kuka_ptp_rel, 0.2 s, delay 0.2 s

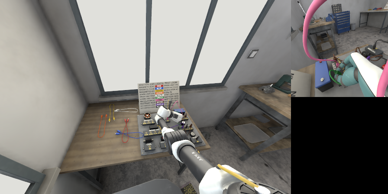R joints 42 6 23 -53 -73 166, 558 -451 62, 49 -49 -72, -70 -71 0, 1, tips 15 36 124, 17 57 126, 7 45 63, -10 43 56, -22 42 51. Torso joints 443. Base. Camera 66 -9 740, 76 -20 -62, -25 -97 1

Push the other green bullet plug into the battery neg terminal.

PTP_REL {A1 -1.31, A2 -0.08, A3 2.53, A4 0.35, A5 -0.85, A6 -0.94}
GRIP(0.0)
SET_thumb({thumb_x 0.3, thumb_y 2.5, thumb_z -1.0})
SET_index({index_x 0.1, index_y -2.7, index_z -1.1})
